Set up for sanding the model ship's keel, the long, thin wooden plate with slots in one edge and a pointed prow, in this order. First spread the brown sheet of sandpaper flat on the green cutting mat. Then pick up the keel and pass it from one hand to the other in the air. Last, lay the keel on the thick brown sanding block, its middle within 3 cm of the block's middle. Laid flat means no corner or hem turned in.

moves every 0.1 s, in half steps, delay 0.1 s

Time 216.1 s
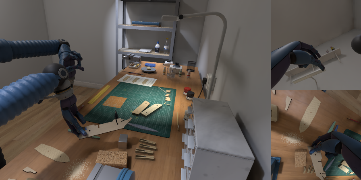C524 R452604382569556454466581549000t517540643i524555642m504553642r491536557e374571289 L434556445577471443523596483030t514481644i524436642m507436642r491469570e357560581

hold
Rt503534491i496482491 L496496498
hold
L496496498
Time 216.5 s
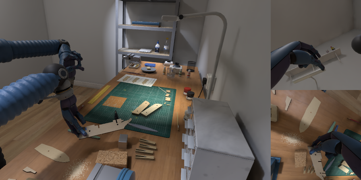C524 R452604382569556454466581549000t517540643i524555642m504553642r491536557e374571289 L434556445577471443523596482030t514481644i524436642m507436642r491469570e358560581

hold
L496496498
hold
Rt503534492
hold
R501498488
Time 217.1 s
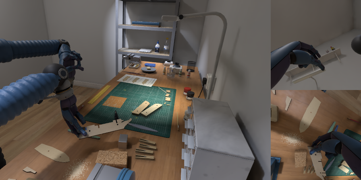C524 R452604382569557454466581549000t516540643i524555642m504553642r491536557e374571289 L434556445577471444523596482030t514481644i524436642m507436642r491469570e358560581

R508504468498498502500
R513508453496496504500
R516508447496496506500
R518508443496496506500
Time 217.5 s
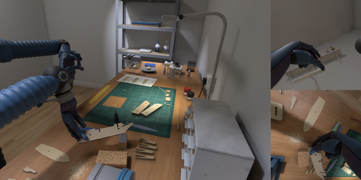C524 R454605376568557454464581547000t516540643i524555642m504553642r491536557e372571286 L434556445577471443523596482030t514481644i524436642m507436642r491469570e358560581

R520510443496496504500t502534491i496481491
R518512447496496504500
R513514457496496504500
R508518470496496504500
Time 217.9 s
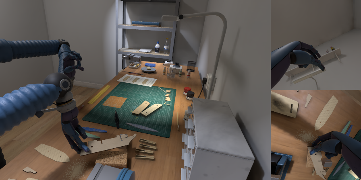C524 R459609364568558454460581543000t515540643i525554642m504553642r491536557e369571280 L434556445577471443523596482030t514481644i524436642m507436642r491469570e358560581

R503522480
R501524488500500500500
R501524492
R498516496t503534492m501483490
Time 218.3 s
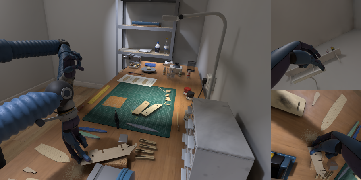C524 R460614360567558455458581541000t515540643i525554642m504554642r491536557e367573278 L434556445577471443523596482030t514481644i524436642m507436642r491469570e357560581

hold
R498500500
hold
R498498500m500485492
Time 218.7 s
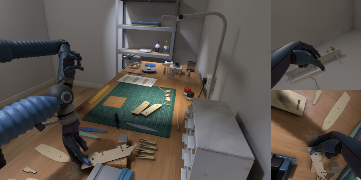C524 R460616359568558454458581541000t515539643i525554642m506553642r491536557e367574278 L434556445577471443523596482030t514481644i524436642m507436642r491469570e358560581

R498498500502500502500t501519497i497490496m500491496
R498498500504500504500t500502500i500499500m499499500
R500500500504500506500t499500500i500501500m499500500
R500498500503500508500t499500500m500501500
